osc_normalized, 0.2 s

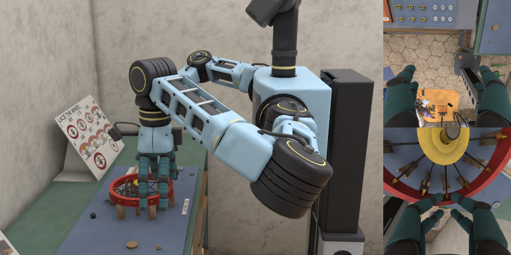R 398 -224 103, -13 -25 -96, 44 -88 17, 12, tips 18 -14 131, 19 14 131, -19 14 131, -19 -14 131. L 331 340 334, 0 0 -100, 0 -100 0, 112, tips 19 66 131, 19 -66 131, -19 -66 131, -19 66 131. Base. Camera 202 1058 683, 8 -95 -30, -100 -8 -2

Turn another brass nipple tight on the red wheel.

[0.000, 0.000, -0.005, 0.005, 0.005, 0.007, 0.79, 0.000, 0.000, 0.000, 0.000, 0.000, 0.000, 0.000, 0.000, 0.000, 0.000, 0.000, 0.000, 0.000, 0.000, 0.000, 0.000, 0.000, 0.000, -1.00, 0.000, 0.000, 0.000, 0.000, 0.000, 0.000, 0.000, 0.000, 0.000, 0.000, 0.000, 0.000, 0.000, 0.000, 0.000]
